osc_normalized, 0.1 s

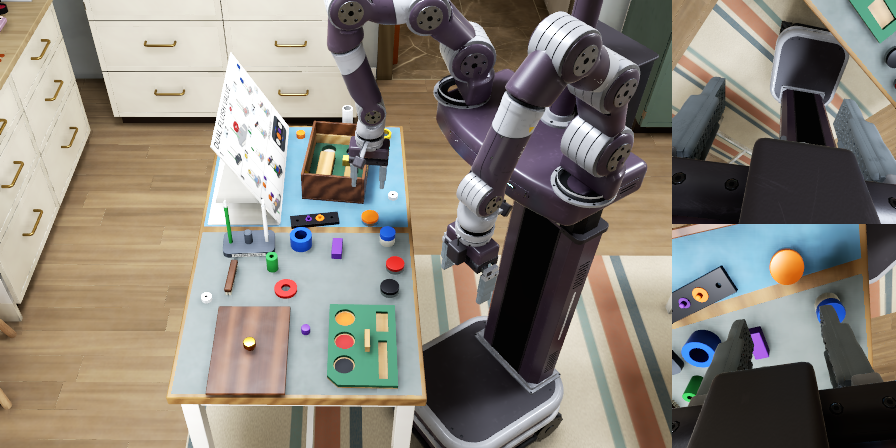R 254 -278 972, -1 -1 -100, -77 64 0, 58. L 352 193 1117, -1 0 -100, 0 -100 0, 94. Base. Camera 1059 844 2190, -38 -60 -70, -84 54 0

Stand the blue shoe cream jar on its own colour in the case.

[-0.006, 0.124, -0.071, 0.000, 0.000, 0.000, -0.24, -0.001, 0.003, 0.000, 0.000, 0.000, 0.000, -1.00, 0.000, 0.000, 0.000]
